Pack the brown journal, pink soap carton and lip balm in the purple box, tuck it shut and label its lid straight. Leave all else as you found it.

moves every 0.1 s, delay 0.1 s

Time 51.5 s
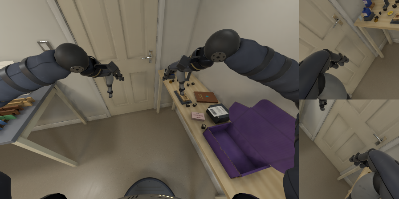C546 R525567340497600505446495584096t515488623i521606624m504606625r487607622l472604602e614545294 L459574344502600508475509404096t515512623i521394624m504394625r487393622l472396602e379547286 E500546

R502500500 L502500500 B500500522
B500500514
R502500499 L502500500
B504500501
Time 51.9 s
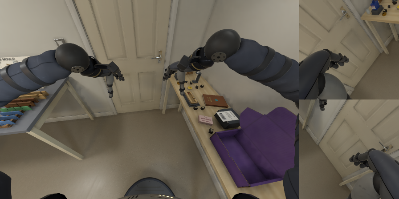C546 R526567340497600505446495584096t515488623i521606624m504606625r487607622l472604602e614545294 L460574344502600509475509404096t515512623i521394624m504394625r487393622l472396602e380547286 E500546

B510500500
B518500500
B526500501
B533500502
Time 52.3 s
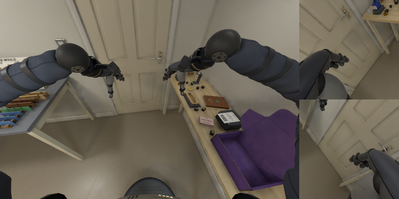C546 R526567340497600505446494584096t515488623i521606624m504606625r487607622l472604602e614545295 L460573345502600509475509404096t515512623i521394624m504394625r487393622l472396602e379547287 E500546

L500501503 B539500502
B546500502
B552500503
R500500502 B557500504
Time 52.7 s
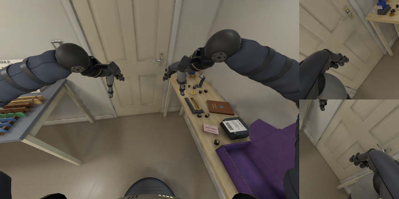C546 R526567340497600505446494584096t515488623i521606624m504606625r487607622l472604602e614545297 L460573344502600509475509404096t515512623i521394624m504394625r487393622l472396602e379547290 E500546

B561500504
B564500504
B567500504
B570500505
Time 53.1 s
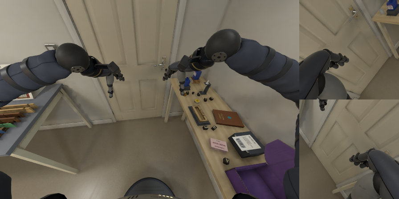C546 R526567340497600505446495584096t515488623i521606624m504606625r487607622l472604602e614545298 L460573344502600508475509404096t515512623i521394624m504394625r487393622l472396602e379547290 E500546

B572501505
B572501505
B571500503
B570500502
